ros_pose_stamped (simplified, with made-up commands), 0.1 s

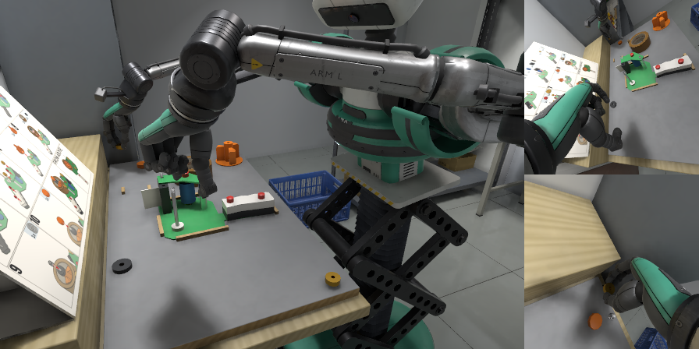R 633 -384 90, 0 0 -100, 60 -80 0, 18, tips 15 32 123, 23 65 125, 6 66 125, -10 40 59, -21 40 53. L 526 199 212, 1 -1 -100, -35 94 -1, 37, tips 15 -11 113, 15 -83 114, 7 -44 74, -10 -40 66, -21 -39 60. Base. Camera 587 643 440, -33 -84 -43, -93 36 -1
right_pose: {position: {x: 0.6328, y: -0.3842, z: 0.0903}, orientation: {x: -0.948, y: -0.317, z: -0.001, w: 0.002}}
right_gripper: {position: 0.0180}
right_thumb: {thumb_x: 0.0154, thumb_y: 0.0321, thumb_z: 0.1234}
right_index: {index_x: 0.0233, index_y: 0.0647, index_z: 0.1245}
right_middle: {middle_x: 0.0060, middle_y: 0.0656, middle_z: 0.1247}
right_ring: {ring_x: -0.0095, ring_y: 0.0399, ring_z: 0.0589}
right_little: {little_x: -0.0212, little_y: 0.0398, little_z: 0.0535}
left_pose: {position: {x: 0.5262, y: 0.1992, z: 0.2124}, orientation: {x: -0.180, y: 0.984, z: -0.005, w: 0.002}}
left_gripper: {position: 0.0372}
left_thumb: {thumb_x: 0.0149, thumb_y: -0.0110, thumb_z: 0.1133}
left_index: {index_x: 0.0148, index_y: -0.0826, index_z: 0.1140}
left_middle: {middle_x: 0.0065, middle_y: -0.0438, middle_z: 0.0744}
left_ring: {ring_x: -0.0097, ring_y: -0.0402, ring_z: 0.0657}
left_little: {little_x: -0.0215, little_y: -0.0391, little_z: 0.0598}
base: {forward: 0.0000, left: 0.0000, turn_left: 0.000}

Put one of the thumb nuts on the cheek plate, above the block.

right_pose: {position: {x: 0.6236, y: -0.3541, z: 0.1261}, orientation: {x: -0.910, y: -0.415, z: -0.001, w: 0.002}}
right_gripper: {position: 0.0034}
right_thumb: {thumb_x: 0.0160, thumb_y: 0.0426, thumb_z: 0.1203}
right_index: {index_x: 0.0227, index_y: 0.0601, index_z: 0.1232}
right_middle: {middle_x: 0.0055, middle_y: 0.0606, middle_z: 0.1231}
right_ring: {ring_x: -0.0096, ring_y: 0.0404, ring_z: 0.0576}
right_little: {little_x: -0.0210, little_y: 0.0402, little_z: 0.0529}
left_pose: {position: {x: 0.5259, y: 0.1994, z: 0.2125}, orientation: {x: -0.180, y: 0.984, z: -0.005, w: 0.003}}
left_gripper: {position: 0.0371}
left_thumb: {thumb_x: 0.0139, thumb_y: -0.0110, thumb_z: 0.1130}
left_index: {index_x: 0.0149, index_y: -0.0825, index_z: 0.1140}
left_middle: {middle_x: 0.0065, middle_y: -0.0438, middle_z: 0.0745}
left_ring: {ring_x: -0.0097, ring_y: -0.0400, ring_z: 0.0653}
left_little: {little_x: -0.0209, little_y: -0.0388, little_z: 0.0594}
base: {forward: -0.0001, left: 0.0000, turn_left: 0.000}
